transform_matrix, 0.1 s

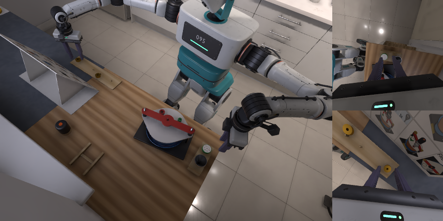R 480 -592 840, 0 0 -100, 66 -75 0, 50. L 410 350 997, 0 0 -100, 88 47 0, 34. Base. Camera 795 337 1647, -44 -31 -84, -68 73 8
right matrix: 0.750 0.661 -0.005 0.480 0.661 -0.750 -0.004 -0.592 -0.006 0.000 -1.000 0.840; gripper: 0.050
left matrix: -0.471 0.882 -0.002 0.410 0.882 0.471 0.001 0.350 0.002 -0.002 -1.000 0.997; gripper: 0.034
base: 0.000 0.000 0.000

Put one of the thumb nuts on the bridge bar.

right matrix: 0.752 0.660 0.002 0.480 0.660 -0.752 0.002 -0.592 0.003 0.000 -1.000 0.825
left matrix: -0.472 0.882 -0.002 0.410 0.882 0.472 0.001 0.350 0.002 -0.001 -1.000 0.997
